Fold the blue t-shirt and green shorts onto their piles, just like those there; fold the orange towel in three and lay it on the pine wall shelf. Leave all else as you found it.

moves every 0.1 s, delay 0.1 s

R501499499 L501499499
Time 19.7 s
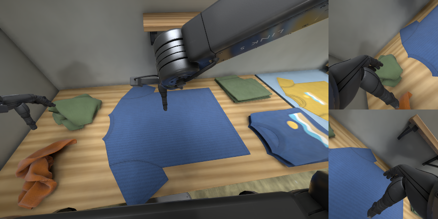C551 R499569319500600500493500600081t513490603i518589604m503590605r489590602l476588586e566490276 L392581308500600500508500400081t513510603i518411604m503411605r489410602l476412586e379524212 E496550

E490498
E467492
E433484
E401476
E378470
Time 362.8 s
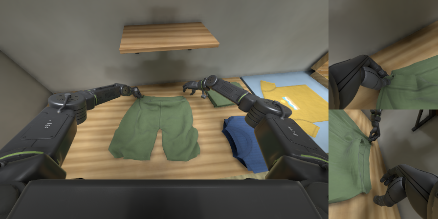C556 R540644383490597523415480548037t513515605i518564605m503564605r489564602l477566592e586582297 L454658386538593497504495400000t515468605i518458606m503461604r490462602l477460591e419579301 E500555

R472487491497511501500
R471489489497510501500
R470491487497509501500
R471494486497508501500
R474496486498507501500e487472512
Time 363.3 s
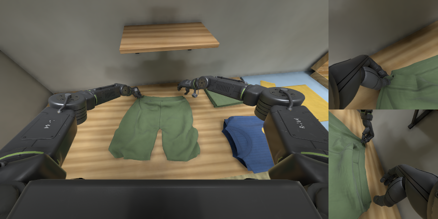C556 R529639380493598520423482561036t513515605i518564605m503564605r489564602l477566592e588571300 L454658386538593497504495400000t515468605i518458606m503461604r490462602l477460591e419579301 E500555

R482497489
hold
R497499496499501500500
R499499497
hold
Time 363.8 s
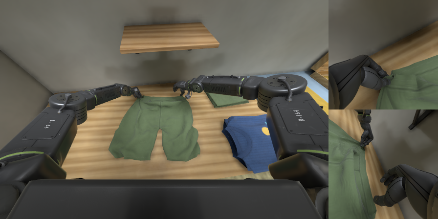C556 R522638377493598519427482566036t513515605i518564605m503564605r489564602l477566592e585563303 L454658386538592497504495400000t515468605i518458606m503461604r490462602l477460591e419580301 E500555

hold
hold
R495499495500503500500t500495500i500505500m500505500r500505500l500505500
R489500492500506501500
R483500489500509502500
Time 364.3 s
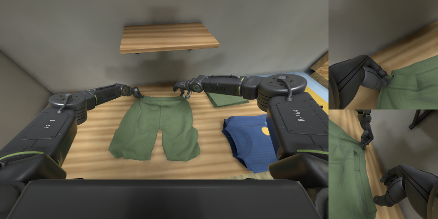C556 R522638376494598518428483567038t513514605i518564605m503565605r489565602l477567592e584563303 L454658386538593497504495400000t515468605i518458606m503461604r490462602l477460591e419579301 E500555

R481500488500510502500
R481500488500512502500
R480500489500513502500
R480501489500514502500
R480502490500514503500
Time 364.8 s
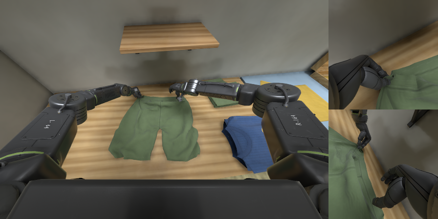C556 R515639372494598518439482577046t512510605i518568605m503569605r489569602l477571592e585571302 L454658386538593497504495400000t515468605i518458606m503461604r490462602l477460591e419579301 E500555

R482503490500514503500
R484503491500515503500
R486504491500515502500
R487505492501515502500
R490506494501515502500
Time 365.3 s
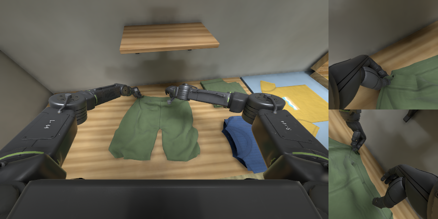C556 R507640369494598519457480588046t512510605i518568605m503569605r489569602l477571592e581580300 L454658386538593497504495400000t515468605i518458606m503461604r490462602l477460591e419580301 E500555

R492506495500515502500
R496507497500513502500
R497510497500510502500e489509500
R499517498500506501500
R500524498
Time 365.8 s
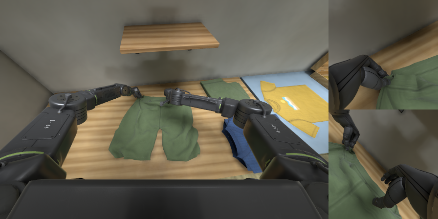C556 R504643367495598520476479595046t512510605i518568605m503569605r489569602l477571592e576586300 L454658386538592497504495400000t515468605i518458606m503461604r490462602l477460591e419579301 E500555

R500528499500501500500
R501527499
R501520499
hold
hold
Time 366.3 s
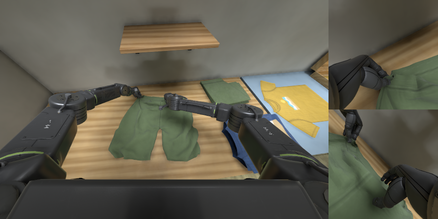C556 R504653367495598520479479596046t512510605i518568605m503569605r489569602l477571592e573591298 L454658386538593497504495400000t515468605i518458606m503461604r490462602l477460591e419579301 E500555

hold
hold
hold
R500499499
R500499500
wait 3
Rt500504500i500497500m500498500r500497500l500497500
Rt500506500i500495500m500495500r500495500l500495500
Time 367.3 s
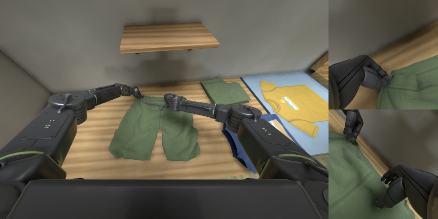C556 R504654367495598520479479595046t512510605i518568605m503569605r489569602l477571592e572591298 L454658386538592497504495400000t515468605i518458606m503461604r490462602l477460591e419579301 E500555

Rt500506500i500495500
Rt500505500i500495500m500495500r500495500l500495500
Rt500504500i500495500m500496500r500496500l500495500
Rt500504500i500495500m500496500r500496500l500495500
Rt500504500i500495500m500496500r500496500l500495500
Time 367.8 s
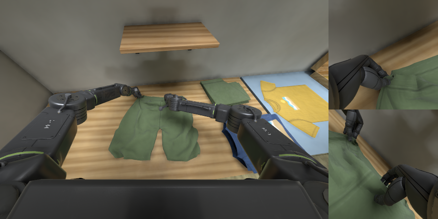C556 R504654367495598520479479595031t513518605i518560605m503562605r489561602l477563592e572591298 L454658386538592497504495400000t515468605i518458606m503461604r490462602l477460591e419579301 E500555

Rt500504500i500495500m500496500r500496500l500495500
Rt500504500i500495500m500496500r500496500l500495500
Rt500505500i500495500m500496500r500496500l500495500
Rt500505500i500495500m500496500r500496500l500495500
Rt500505500i500495500m500496500r500496500l500495500
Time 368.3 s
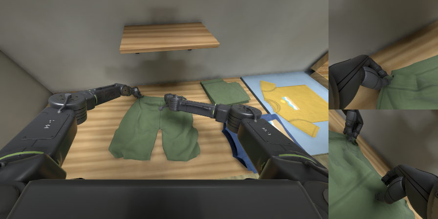C556 R504654367495598520479479595018t513524605i518553605m503556605r489555602l477555592e572591298 L454658386538592497504495400000t515468605i518458606m503461604r490462602l477460591e419579301 E500555

Rt500505500i500495500m500496500r500496500l500495500
Rt500505500i500495500m500496500r500496500l500495500
Rt500505500i500494500m500496500r500496500l500494500
Rt500505500i500494500m500495500r500496500l500494500
Rt500506500i500494499m500495500r500496500l501494500
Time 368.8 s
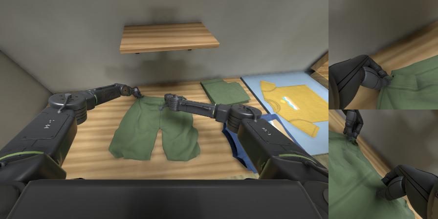C556 R504654367495598520479479595005t513530605i518545606m503550605r489549602l476547592e572591298 L454658386538592497504495400000t515468605i518458606m503461604r490462602l477460591e419579301 E500555

Rt500506499i500494498m500495500r500496500l501494500
Rt500508499i500494498m500495500r500496500
Rm500495500r500496500
Rt500504499i499498500m500495500r500495500
Rm500494499r500495500
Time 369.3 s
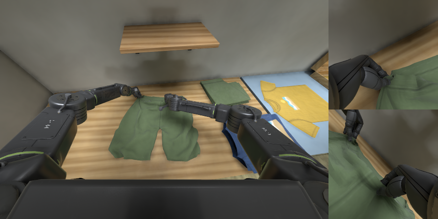C556 R504654367495598520479479595000t512532606i519544606m503544606r489543602l477540592e572591298 L454658386538592497504495400000t515468605i518458606m503461604r490462602l477460591e419579301 E500555

Rt501515495i498492497m500496498r500496500
Rt503527490i498488495m501495496
Rt504535484i498484492m501493495
hold
Rt505533485
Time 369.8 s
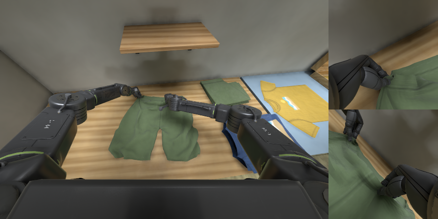C556 R504654367495598520479479595000t511534606i517544606m503543606r489539602l477540592e572591298 L454658386538592497504495400000t515468605i518458606m503461604r490462602l477460591e419579301 E500555

hold
Ri497482492
hold
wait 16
R501494498504500501500
R501489496507500501500
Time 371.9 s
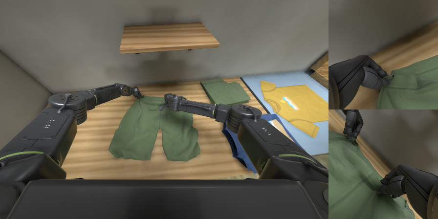C556 R504654367495598520479479595000t512536605i519544606m502543606r489539602l477540592e572591298 L454658386538592497504495400000t515468605i518458606m503461604r490462602l477460591e419579301 E500555

R501485495511500502500
R501484495513500503500e510504494
R501485496514500504500
R501488496515500504500
R500492497516500504500
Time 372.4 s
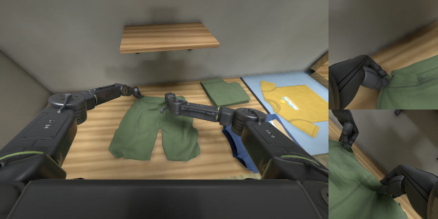C556 R504648367492593536480463591000t512536605i519544606m502543606r489539602l477540592e576593296 L454658386538592497504495400000t515468605i518458606m503461604r490462602l477460591e419579301 E500555

R501496499517500504500
R501499502516500503500
R501501505515500503500
R500502507514500503500
R500502508512500503500
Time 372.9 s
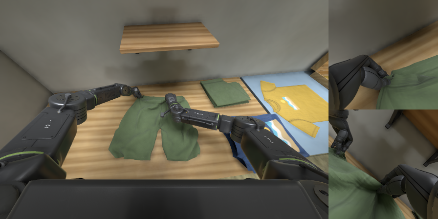C556 R504647368488582556482443580000t512536605i519544606m502543606r489539602l477540592e577599291 L454658386538593497504495400000t515468605i518458606m503461604r490462602l477460591e419579301 E500555

R500501506508500502500
R500500502
hold
hold
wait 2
R501503501
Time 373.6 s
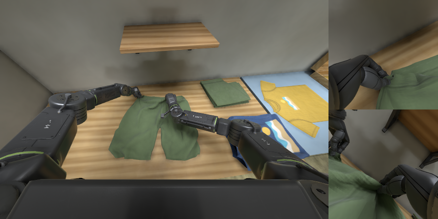C556 R504647371486577563483436575000t512536605i519544606m502543606r489539602l477540592e575602289 L454658386538593497504495400000t515468605i518458606m503461604r490462602l477460591e419579301 E500555

R501507502499500500500
R501511503498500499500e492499504
R500513504497500499500
R500514505497500499500
R500514505496500499500
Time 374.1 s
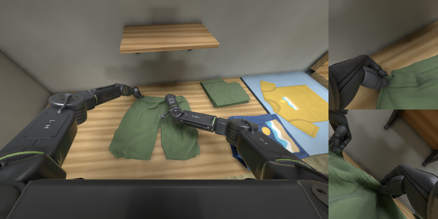C556 R504652372487578561483438576000t512536605i519544606m502543606r489539602l477540592e574602289 L454658386538592497504495400000t515468605i518458606m503461604r490462602l477460591e419580301 E500555

R501513505
R501511504497500500500
R500507502
hold
hold
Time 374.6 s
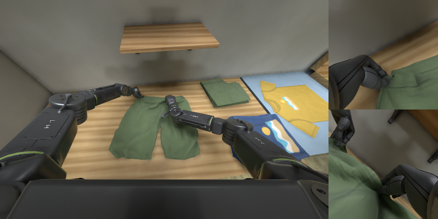C556 R504657374487581557483441579000t512536605i519544606m502543606r489538602l477540592e570603290 L454658386538593497504495400000t515468605i518458606m503461604r490462602l477460591e419580301 E500555

hold
R500500500495500499500t504529486
R500502500491500497500t503518492i498491496m502498498r499506501l499505501
R501503501486500496500t501496499i499507500m501510500r499515501l497516502
R501505501484500496500t501480499i499517499m500518500r499522500l499521500
R502505502483500496500t501477499i499519499m501514499r500520500l501520499
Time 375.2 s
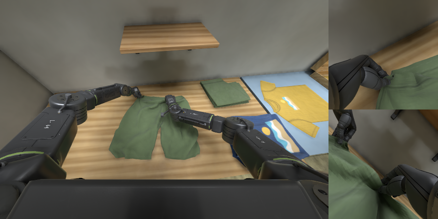C556 R504658374489586550481448584000t511537605i519546606m503546606r489544603l476545593e570601292 L454658386538593497504495400000t515468605i518458606m503461604r490462602l477460591e419580301 E500555

R501505503482500496500t501480499i499515498m501513499r501511499l502511498
R501503503482500496500t500488500i499506500m501506500r501505499l501506499e490478518
R501503504482500496500t500488501m500503500
R502502505482500496500t499487502
R502501506482500496500t499487502i500499500
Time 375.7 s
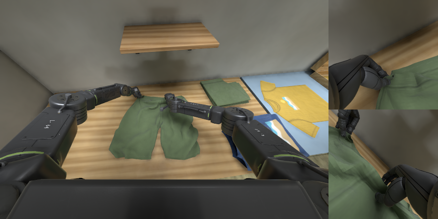C556 R505659375494596527479472594030t513521603i518565605m503564605r489563602l477565592e567593298 L454658386538593497504495400000t515468605i518458606m503461604r490462602l477460591e419580301 E500555

R502501506483500496500t498487502
R502500507485500497500t498488501
R502500507486500497500t498490501
R502498507488500497500
R501497508489500497500t499499500i500499500r500499500l500499500 L501498498
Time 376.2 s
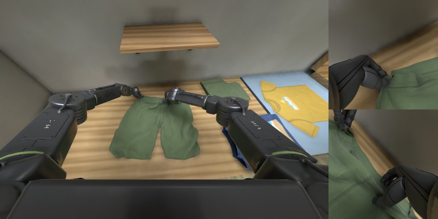C556 R505660377499600504478496598042t513510605i517564605m503564605r489564602l477565592e560586303 L454658386538592497504495400000t515468605i518458606m503461604r490462602l477460591e419579301 E500555

R501496509491500498500t500514498i500494499m500498499r500495500l500494500
R500496509493500499500t502525496i500490498m500495499
R500495507t502530493i500487497m500493499
R500487504498500499500t501518495i500491498m500494499r500495500l500496500
R501477501t499487503i500509502m500504501r500504500l500505500
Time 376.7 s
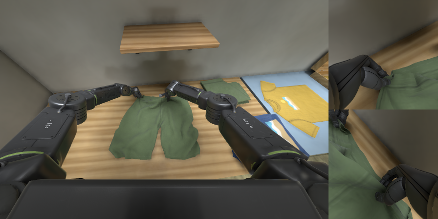C556 R505659381502600491478510597016t514528602i517554604m503559604r489559602l476560592e550584305 L454658386538592497504495400000t515468605i518458606m503461604r490462602l477460591e419579301 E500555

R501471499500499500500t498477505r500506500l501507500e514483507
R502470498501496501500t498477504i500511502
R504473497503492502500t499492500
R507475495505488502500t500501499m500501500
R510477494506486503500
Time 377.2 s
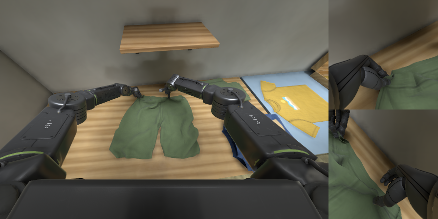C556 R506649382502600491474509596039t512511605i518563605m503563605r489564602l477566592e556578307 L454658386538592497504495400000t515468605i518458606m503461604r490462602l477460591e419579301 E500555

R514479493506485503500
R517481492506485503500t500501500
R520484491506485503500
R522487490506485503500
R523491490505486503500
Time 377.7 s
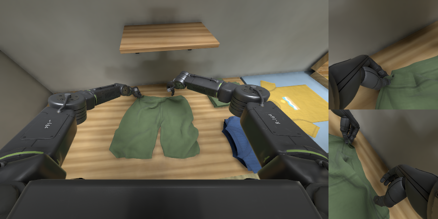C556 R511640380499600501455499589036t512515604i518563605m503563605r489564602l477566592e571575306 L454658386538592497504495400000t515468605i518458606m503461604r490462602l477460591e419579301 E500555

R522494490505488503500
R519496491504490503500
R513498494502493502500
R507499496
hold
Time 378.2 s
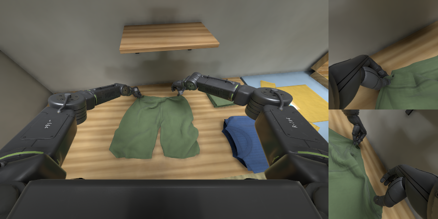C556 R519638377495600507441491580036t512515604i518563605m503563605r489564602l477566592e583574301 L454658386538593497504495400000t515468605i518458606m503461604r490462602l477460591e419579301 E500555

hold
hold
hold
hold
R500499498
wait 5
R494499498501503500500t500497500i500503500m500503500r500503500l500503500
R488500498501506500500
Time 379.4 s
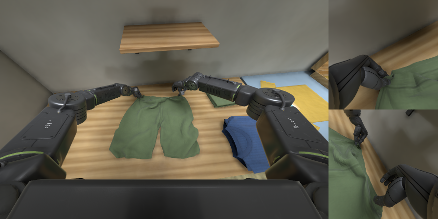C556 R520638376494600507440491579036t512515604i518563605m503564605r489564602l477566592e584574301 L454658386538593497504495400000t515468605i518458606m503461604r490462602l477460591e419579301 E500555

R481500498501509500500e487503504
R479500498501510500500e484503506
R477501498501511500500
R477502499502512501500
R478503499502514501500
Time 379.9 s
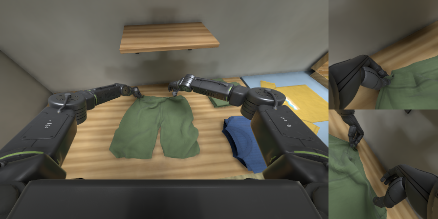C556 R512638376495600508451490586042t512512604i518566605m503566605r489567602l477569592e579575303 L454658386538593497504495400000t515468605i518458606m503461604r490462602l477460591e419579301 E500555

R479504498502514501500
R481505498502515501500
R483506498502515500500
R486507499502515500500
R489508499502515500500
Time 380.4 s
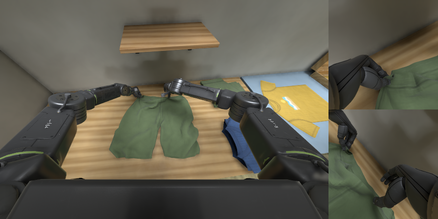C556 R504641376496599512470488595042t512512604i518566605m503566605r489567602l477569592e571580304 L454657386538593497504495400000t515468605i518458606m503461604r490462602l477460591e419579301 E500555

R493509499501514501500
R496511498501512501500
R498516498501508500500
R500521498e487509498
R500526498
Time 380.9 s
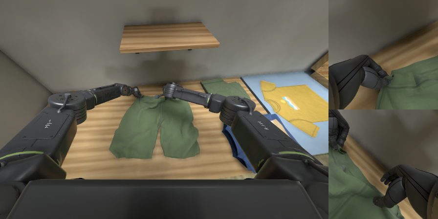C556 R501646376498599514487486598042t512512604i518566605m503566605r489567602l477569592e565585303 L454658386538593497504495400000t515468605i518458606m503461604r490462602l477460591e419579301 E500555

R501526499
R501519499
hold
hold
R501500499
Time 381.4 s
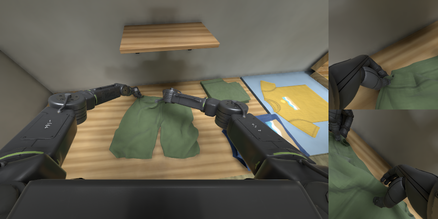C556 R501654376499599514487486598042t512512604i518566605m503566605r489567602l477569592e561589302 L454658386538592497504495400000t515468605i518458606m503461604r490462602l477460591e419579301 E500555

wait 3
Rt500506500i500495500m500495500r500495500l500496500
hold
Ri500495500m500495500r500495500l500496500
Rt500504500i500494500m500495500r500496500l500496500
Rt500503500i500494500m500495500r500496500l500496500
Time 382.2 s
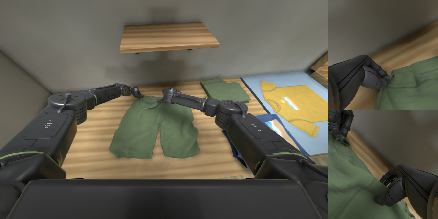C556 R501654376499599514487486598032t512517604i518561605m503562605r489562602l477565592e561589302 L454658386538592497504495400000t515468605i518458606m503461604r490462602l477460591e419579301 E500555

Rt500503500i500494500m500495500r500496500l500496500
Rt500503500i500494500m500495500r500496500l500496500
Rt500503500i500494500m500495500r500496500l500496500
Rt500504500i500494500m500495500r500496500l500495500
Rt500504500i500494500m500495500r500496500l500495500
